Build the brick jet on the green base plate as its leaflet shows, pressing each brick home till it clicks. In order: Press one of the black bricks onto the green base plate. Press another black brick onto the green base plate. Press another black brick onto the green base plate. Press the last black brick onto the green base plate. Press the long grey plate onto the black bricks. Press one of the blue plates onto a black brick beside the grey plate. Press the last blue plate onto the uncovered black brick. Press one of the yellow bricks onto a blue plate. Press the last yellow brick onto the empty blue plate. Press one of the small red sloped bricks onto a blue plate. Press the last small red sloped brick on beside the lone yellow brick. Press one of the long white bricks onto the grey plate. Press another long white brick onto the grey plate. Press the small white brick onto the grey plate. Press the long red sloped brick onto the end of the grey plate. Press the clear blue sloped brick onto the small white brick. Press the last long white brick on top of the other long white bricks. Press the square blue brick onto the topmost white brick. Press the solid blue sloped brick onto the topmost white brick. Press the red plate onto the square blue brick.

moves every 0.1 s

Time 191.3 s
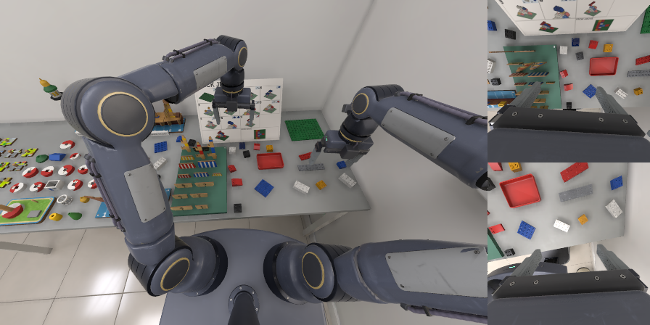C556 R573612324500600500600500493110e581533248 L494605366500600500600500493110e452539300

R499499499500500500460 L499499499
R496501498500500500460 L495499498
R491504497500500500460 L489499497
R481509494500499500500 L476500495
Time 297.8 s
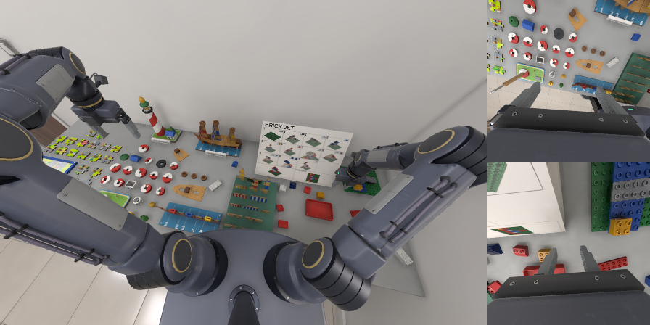C556 R618685337500600500598500478045e603562295 L395604350500600500600500493110e422536277

R449508493
R453508493
R459507494500501500500
R469505495
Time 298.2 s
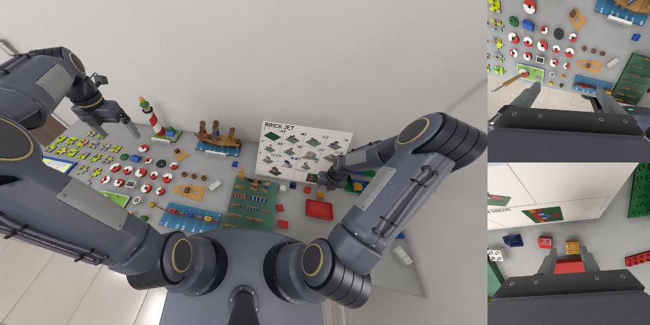C556 R598688335500600500597500476045e594559301 L395604350500600500600500493110e422536277

R481503497
R492501498
hold
hold
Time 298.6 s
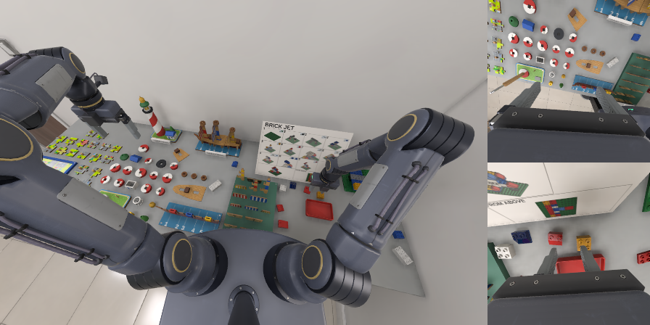C556 R593689334500600500597500476045e591559303 L395604350500600500600500493110e422536277

hold
B500499500
B498492500
B495481500
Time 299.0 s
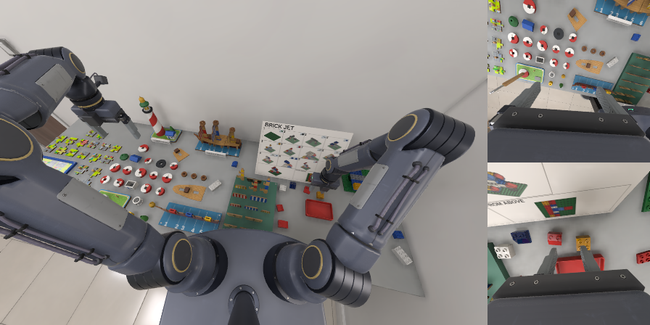C556 R594689334501600500597500476045e592559302 L396605350500600500600500493110e423536277

B493475500
B495479500
hold
R496499501
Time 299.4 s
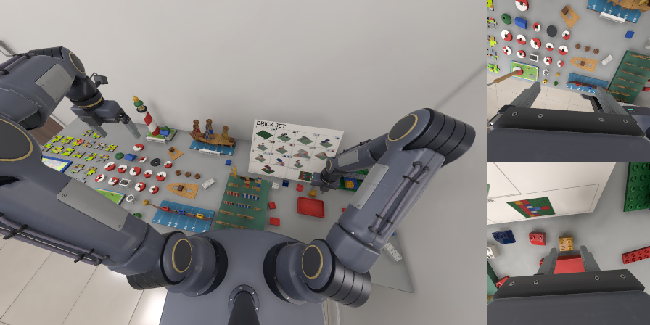C556 R593689335500600501597500476045e589559303 L395604351499600500600501493110e420536278

hold
hold
hold
hold
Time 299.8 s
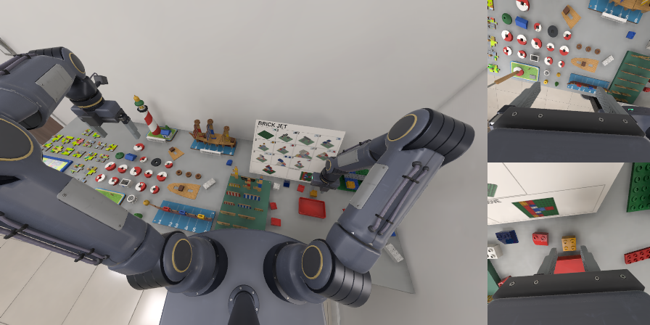C556 R593689334500600500597500476045e591559303 L395604350500600500600500493110e422536277

hold
hold
R500496497
R500495495
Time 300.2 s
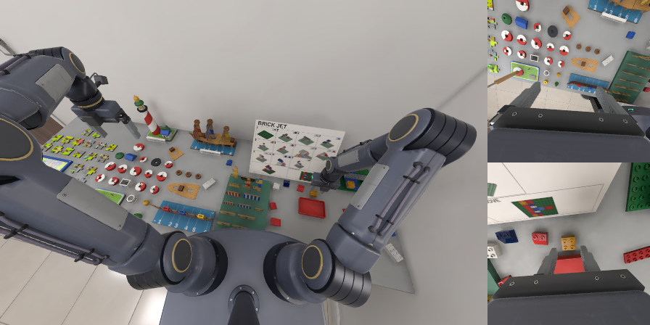C556 R593688334500600500597500476045e591558302 L395604350500600500600500493110e422536277

R500500496
R500506498
R500506499
hold
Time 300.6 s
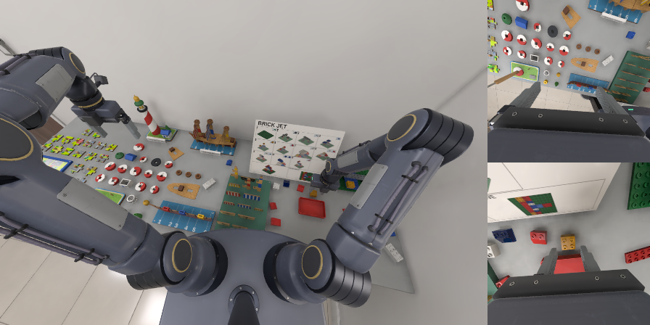C556 R593690333500600500597500476045e591559303 L395604350500600500600500493110e422536277

hold
hold
R500503500500501500500
R500508501
R500513501
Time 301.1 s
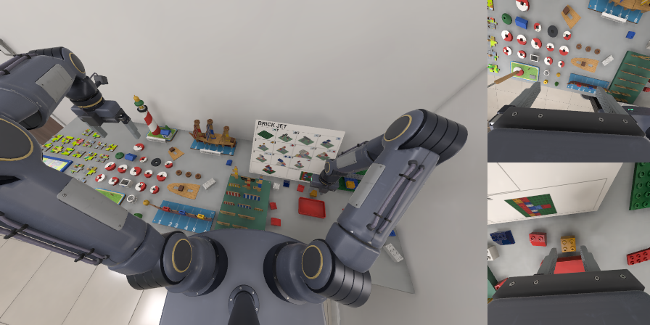C556 R593692334500600500597500475045e591560304 L395604350500600500600500493110e422536277

R500516499
R500514499
R500509499500500500460
R500504500500500500460
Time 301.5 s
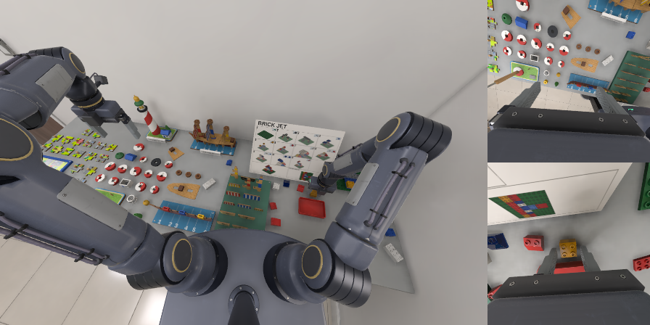C556 R593698333500600500597500475045e591565308 L395604350500600500600500493110e422536277

R500502500500500500460
R500500500501500500460
R500500500501500500469
hold
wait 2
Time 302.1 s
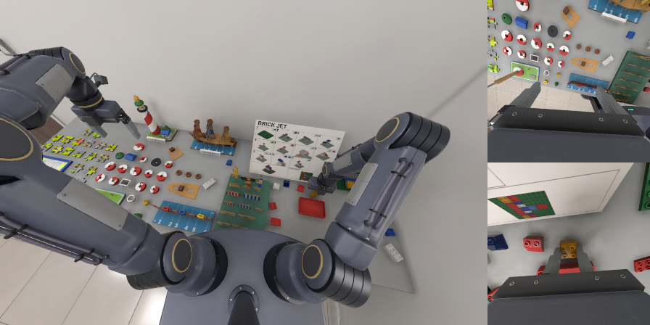C556 R593698334500600500597500475030e591565308 L395604350500600500600500493110e422536277

hold
R500494499
R502486501
R509476506
R518470512499499500500
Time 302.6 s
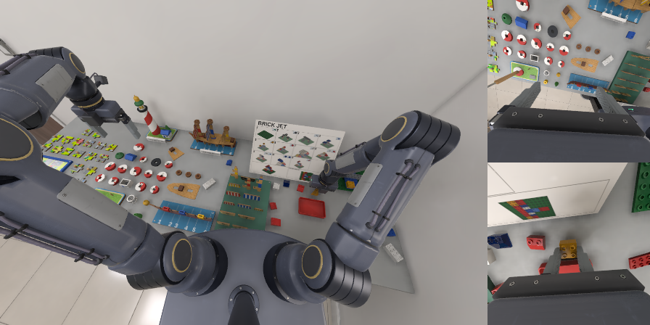C556 R595693335500600501597500475030e592562305 L395604350500600500600500493110e422536277

R526464517
R529462519
R530460521500499500500
R531459522
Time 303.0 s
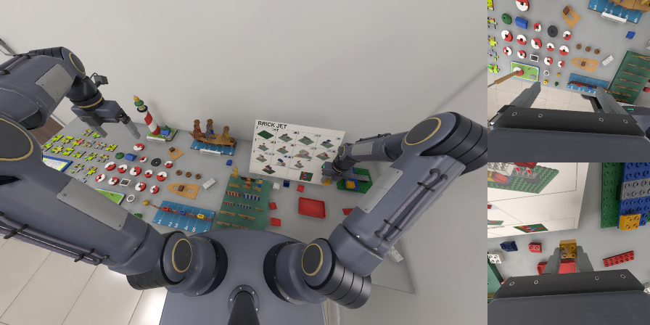C556 R606677343500600500597500477030e595556296 L395604350500600500600500493110e422536277

R531460522
R531463521501499500500
R534463523
R534466524500499500500
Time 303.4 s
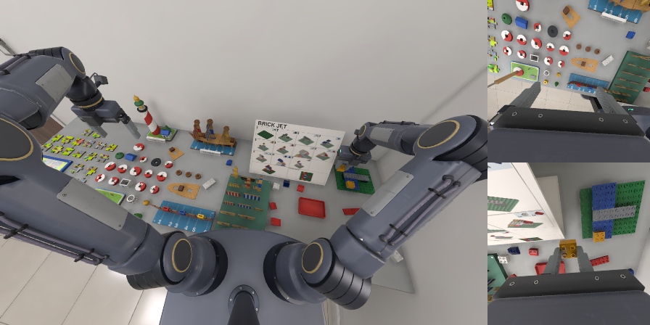C556 R620661353500600501597500478030e598555293 L395604350500600500600500493110e422536277

R536471525
R537478526500499500500
R535492524
R530508522
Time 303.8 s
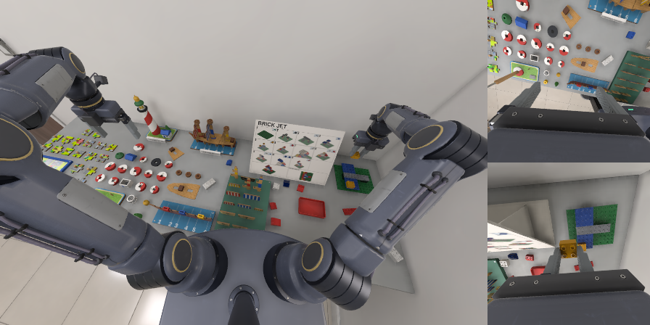C556 R635652363499600500598500479030e601564299 L395604350500600500600500493110e422536277

R524527517501499499500
R519541514
R516549511
R513551509
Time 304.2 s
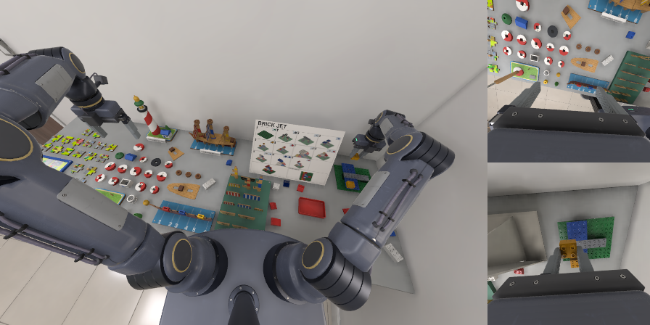C556 R644667369500600500598500480030e606580307 L395604350500600500600500493110e422536277

R510547506
R507540505
R504528503500499500500
R502517500
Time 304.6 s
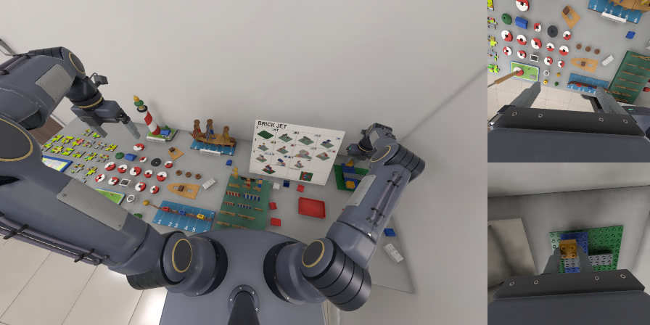C556 R647685372500600500598500480030e608595311 L395604350500600500600500493110e422536277

R500507499
hold
hold
hold
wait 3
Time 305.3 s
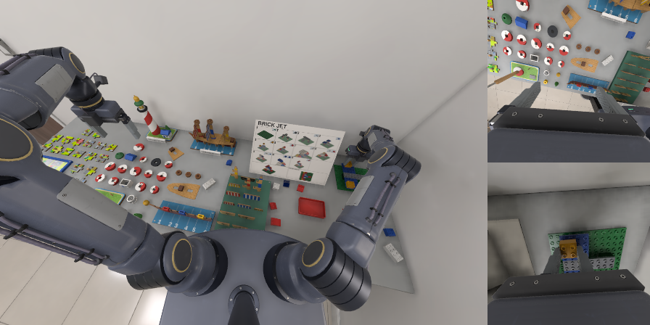C556 R647687372500600500598500481030e608597311 L395604350500600500600500493110e422536277

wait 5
R499500500
R498501502
R498502502
R499503502
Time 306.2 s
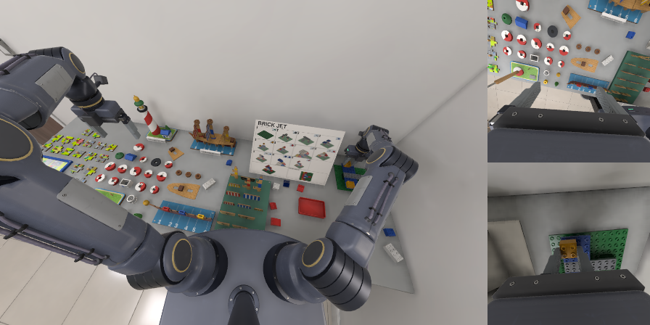C556 R647688373500600500598500481030e607598312 L395604350500600500600500493110e422536277

R499503501
R499503499
R500502499
R500503499
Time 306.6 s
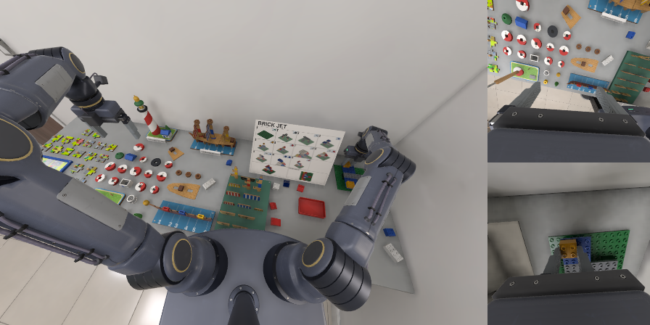C556 R647689373500600500598500481030e607599312 L395604350500600500600500493110e422536277

R499505498
R499508498
R499510497
R498511497
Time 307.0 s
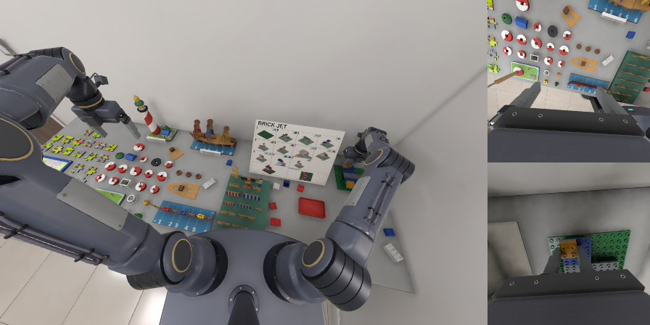C556 R647690373500600500598500481031e608600313 L395604350500600500600500493110e422536277

R498510497
hold
hold
R499504498
R499499498500501501510
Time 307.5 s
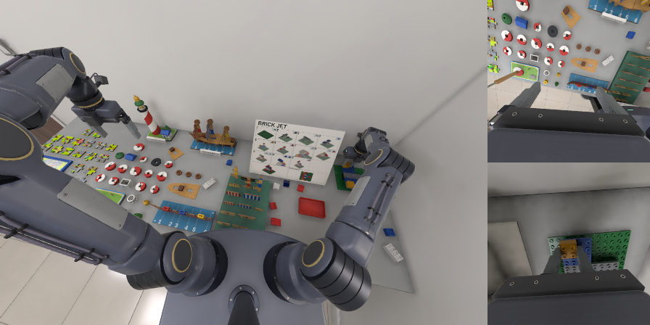C556 R647690373500600500598500481030e608600313 L395604351500600500600500493110e422536278

R499498498500501501509
R499498499500500500500
hold
hold
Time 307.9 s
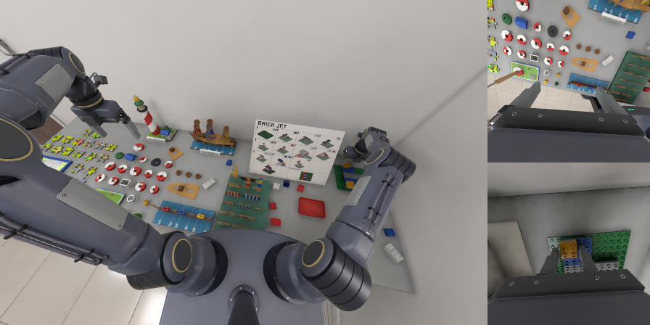C556 R647690373500600500598500480039e607599312 L395604350500600500600500493110e422536277

hold
R500498499
R500492498
R499485497
R494480488500501500500
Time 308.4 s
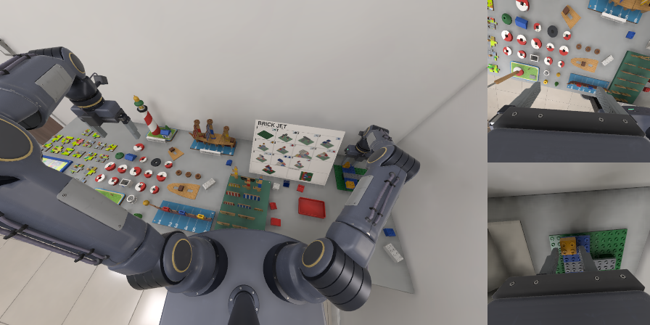C556 R646686372500600500598500480039e607597312 L395604350500600500600500493110e422536277

R489480476500502500506
R483485462500503500500
R477493452500503500500
R471499448500504500500
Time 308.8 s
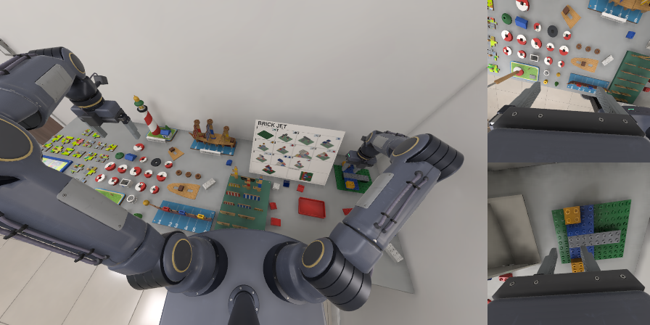C556 R638681356501600501597499476045e607577303 L395604350500600500600500493110e422536277

R466500450499504501500
R460501457499504501500
R454502462499505501500
R449503472500505500500
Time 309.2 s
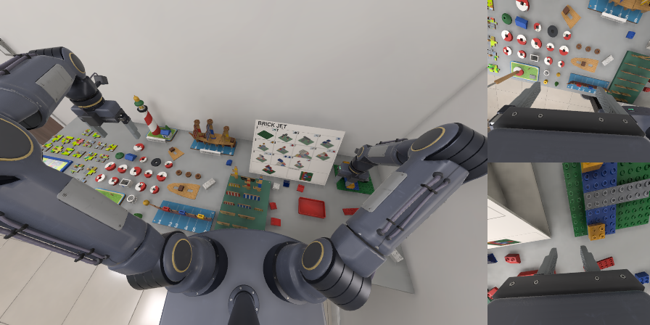C556 R621682340500600501595500469045e602562296 L395604350500600500600500493110e422536277

R446504481500504500500
R443504492499504501500e477489509
R441504500499504501500e474493515
R443503508500504500500e470497519
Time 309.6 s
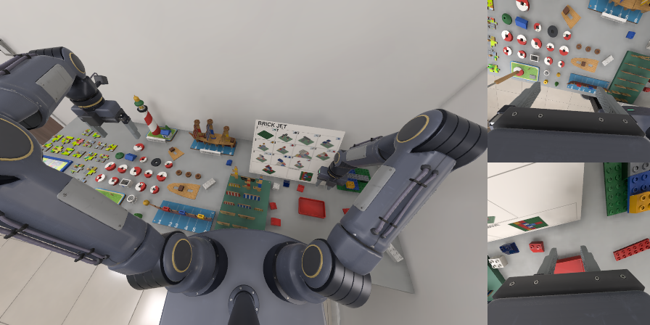C556 R597684338500600500593500464045e592557300 L395604350500600500600500493110e422536277

R445504512500504500500e467499521
R453506513500503500500
R463508511500503501500
R479512506
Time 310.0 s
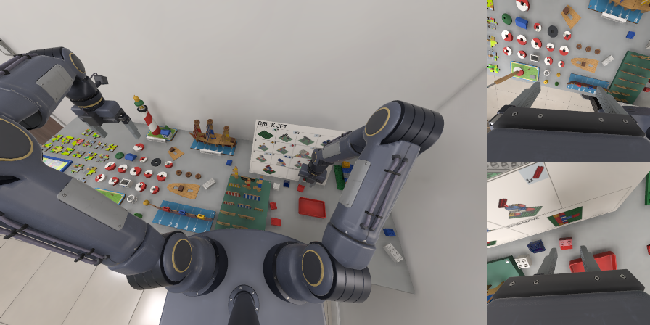C556 R579687343500600500591500459045e580557308 L395604350500600500600500493110e422536277

R491513502
R499509500500500500500
hold
hold
R500500499
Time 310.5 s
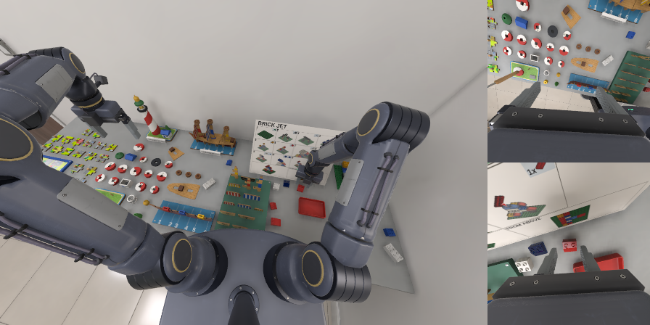C556 R578690344500600500591500459045e579560311 L395604350500600500600500493110e422536277

hold
R500503499
R501507498
R502513497
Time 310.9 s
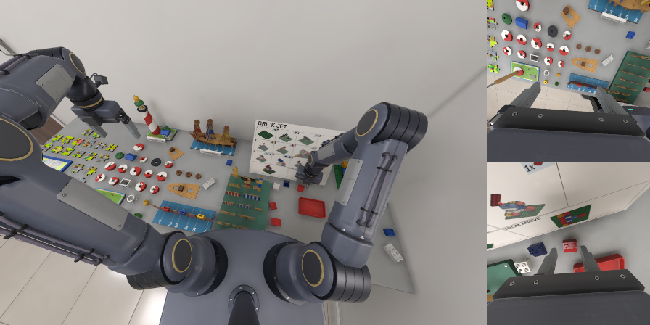C556 R578692344500600500591500459045e579561312 L395604350500600500600500493110e422536277

R501516497
R501514497
R500509498500500500460
R501505500500500500460
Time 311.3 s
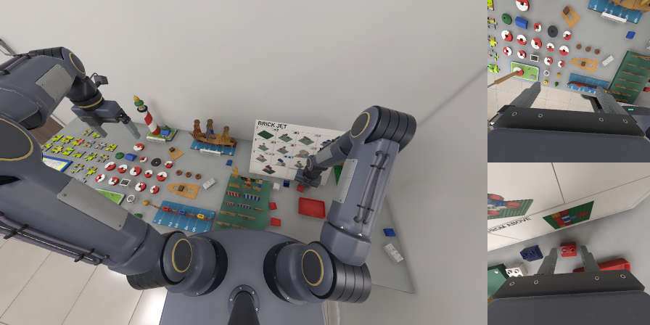C556 R579697343500600500591500459045e579565315 L395604350500600500600500493110e422536277

R501502501500500500460
hold
R500499500501500500465
hold
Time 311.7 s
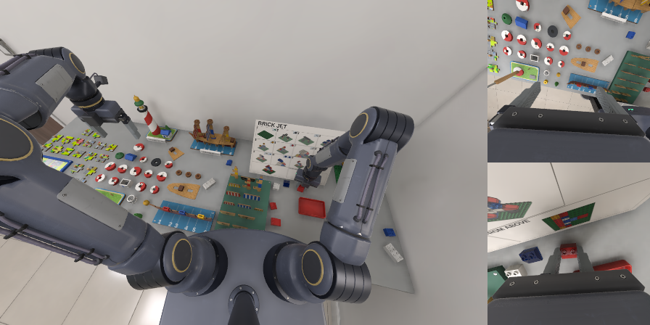C556 R579698343500600500591500459030e579566315 L395604350500600500600500493110e422536277

R500499499500500500500
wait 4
R500500499
R501501499
hold
hold
hold
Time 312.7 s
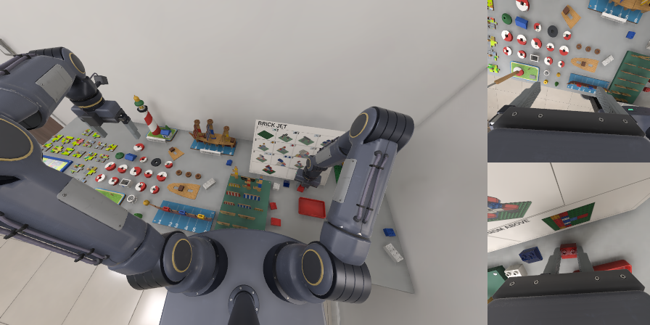C556 R579698343500600500591500459030e579566315 L395604350500600500600500493110e422536277

R501494499
R503488499500498500500
R512483500500493500500
R522483500500487500500
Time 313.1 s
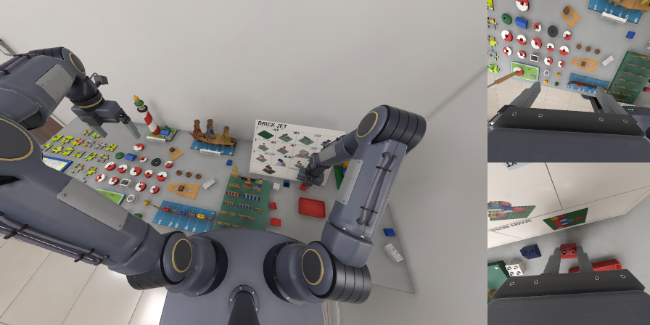C556 R582693343500600500594500465030e581563312 L395604350500600500600500493110e422536277

R529484500500483500500
R532485500500481500500
R533485500500481500500
R534484501500481500500
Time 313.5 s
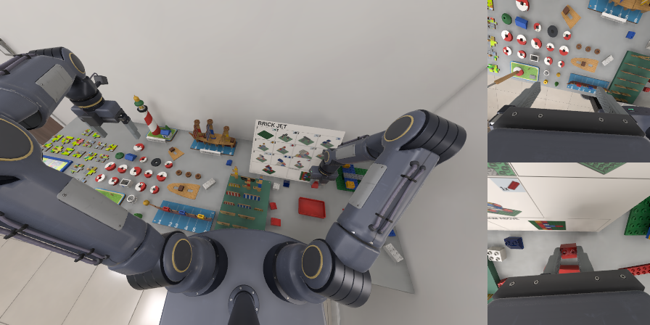C556 R595687343500600500600500492030e591561305 L395604350500600500600500493110e422536277

R532485501500481500500
R532485502500480500500
R532486504500480500500
R531487506500480499500
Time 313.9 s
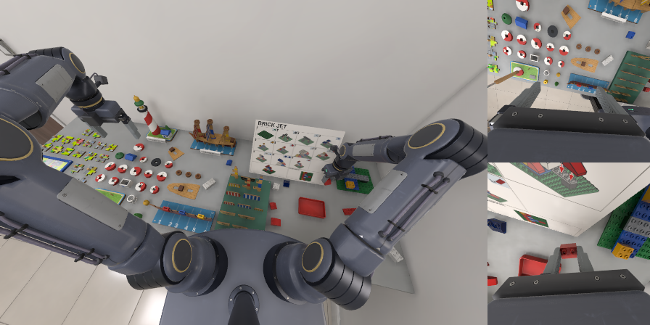C556 R609681345500600500598500520030e600561297 L395604350500600500600500493110e422536277

R529491507500481499500
R529494508500481500500
R529498509500481500500
R529500511501480500500
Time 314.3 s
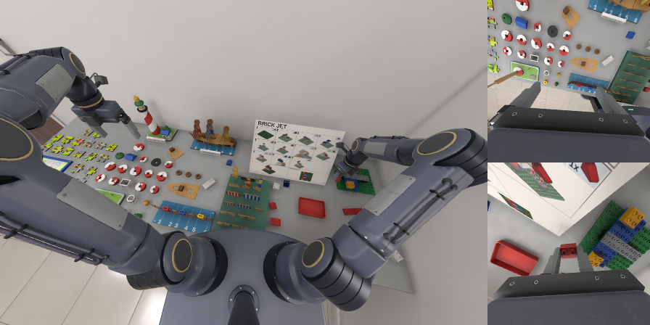C556 R621679349500600500589500546030e606565295 L395604350500600500600500493110e422536277

R527501512501480500500
R528501514500480500500
R527501515500481499500
R526501515500481499500
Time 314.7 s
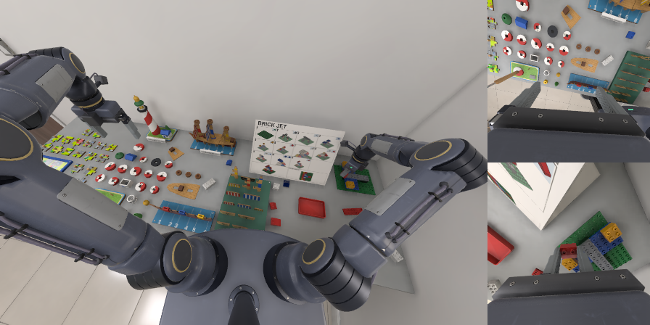C556 R632680355501600500572500569030e611572295 L395604350500600500600500493110e422536277

R526500515501481500500
R526500517501480500500
R526501518500480499500
R525501520500480499500
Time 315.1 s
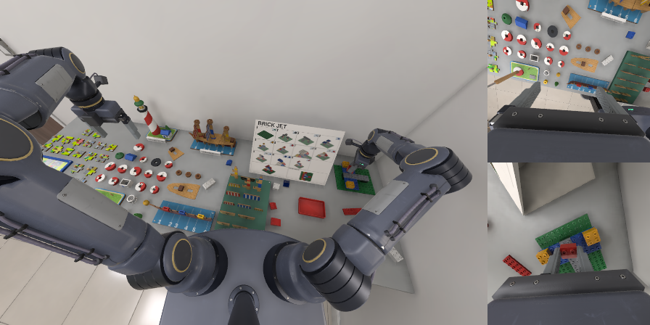C556 R643681362501600500549500587030e615582298 L395604350500600500600500493110e422536277

R525501521500481500500
R524501521500481500500
R522505519501482499500
R519509516501485499500
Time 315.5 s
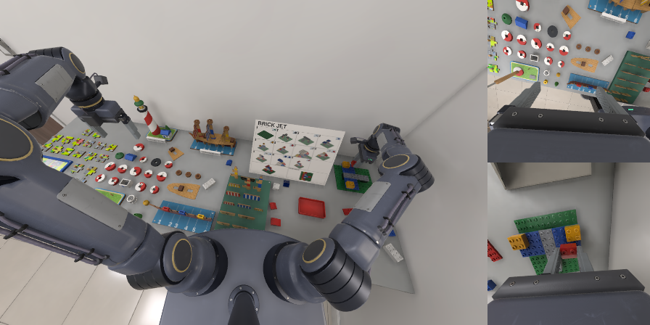C556 R653682370500600500525500597030e614598305 L395604350500600500600500493110e422536277

R511512509500491499500
R503513503
R501507500
R500502499
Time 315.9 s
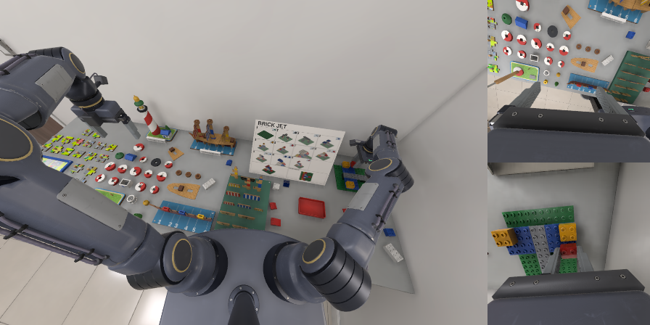C556 R656687372501600500519500598030e612608309 L395604350500600500600500493110e422536277

hold
R499499499
hold
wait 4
R499499498
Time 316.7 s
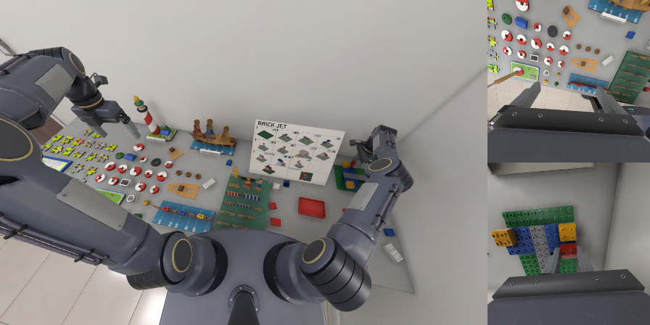C556 R655687372501600500520500598030e612608309 L395604350500600500600500493110e422536277

hold
hold
hold
R499498499
hold
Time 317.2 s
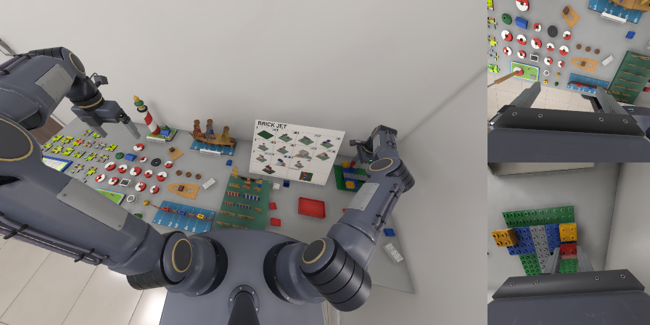C556 R655687372501600500520500598030e612607309 L395604350500600500600500493110e422536277

hold
hold
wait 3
R498501500501500501500
R496503501
